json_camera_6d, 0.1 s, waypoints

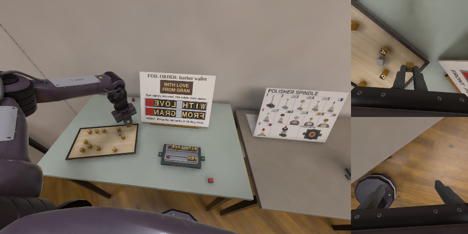R 660 403 401, 0 65 76, 83 43 -37, 110. L -266 40 751, 0 66 75, 77 -48 42, 16. Base. Head 11 49. Camera 654, 0 -66 -75
{"right": {"position": [0.660, 0.403, 0.401], "rotation": [0.562, -0.626, 0.541, 0.827, 0.426, -0.367], "gripper": 0.110}, "left": {"position": [-0.266, 0.040, 0.751], "rotation": [-0.636, -0.583, 0.506, 0.772, -0.477, 0.420], "gripper": 0.016}, "base": [0.000, 0.000, 0.000], "head": [0.199, 0.850]}

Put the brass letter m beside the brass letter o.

{"right": {"position": [0.661, 0.403, 0.401], "rotation": [0.559, -0.624, 0.546, 0.829, 0.422, -0.367], "gripper": 0.110}, "left": {"position": [-0.251, 0.027, 0.721], "rotation": [-0.540, -0.637, 0.550, 0.842, -0.406, 0.357], "gripper": 0.000}, "base": [0.000, 0.000, -0.001], "head": [0.196, 0.850]}
